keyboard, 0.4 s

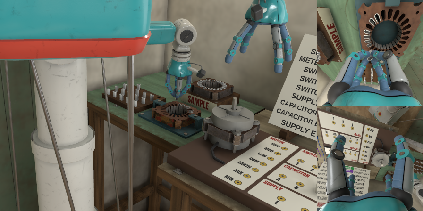R 231 212 781, 0 100 0, -28 0 96, 126, tips 0 -73 123, 72 0 123, 0 72 123, -72 0 123. L 88 454 1161, -1 99 13, 3 13 -99, 10, tips 0 12 123, 9 0 123, 0 -12 123, -9 0 123. Base. Camera 534, 2 40 92, 100 -6 0

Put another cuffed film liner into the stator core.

L> f2 x10
